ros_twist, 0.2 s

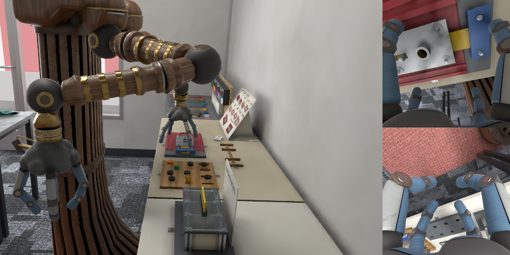R 48 -721 199, 0 0 -100, 94 34 0, 60, tips 0 -40 179, 40 0 179, 0 40 179, -40 0 179. L 368 227 72, 0 0 -100, 51 -86 0, 195, tips 0 110 179, 110 0 179, 0 -109 179, -110 0 179. Base. Camera 349 -1459 644, 5 96 -29, 100 -3 5

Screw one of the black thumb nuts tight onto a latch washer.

right_twist: {linear: {x: 0.000, y: 0.000, z: 0.000}, angular: {x: 0.00, y: 0.00, z: 0.00}}
right_gripper: {position: 0.060}
right_thumb: {thumb_x: 0.000, thumb_y: 0.000, thumb_z: 0.000}
right_index: {index_x: 0.000, index_y: 0.000, index_z: 0.000}
right_middle: {middle_x: 0.000, middle_y: 0.000, middle_z: 0.000}
right_ring: {ring_x: 0.000, ring_y: 0.000, ring_z: 0.000}
left_twist: {linear: {x: 0.001, y: -0.007, z: 0.018}, angular: {x: 0.00, y: 0.00, z: 0.02}}
left_gripper: {position: 0.184}
left_thumb: {thumb_x: 0.000, thumb_y: -0.057, thumb_z: 0.000}
left_index: {index_x: -0.044, index_y: 0.000, index_z: -0.001}
left_middle: {middle_x: 0.001, middle_y: 0.043, middle_z: 0.000}
left_ring: {ring_x: 0.044, ring_y: 0.000, ring_z: -0.001}
cmd_vel: {linear: {x: 0.000, y: 0.000}, angular: {z: 0.00}}
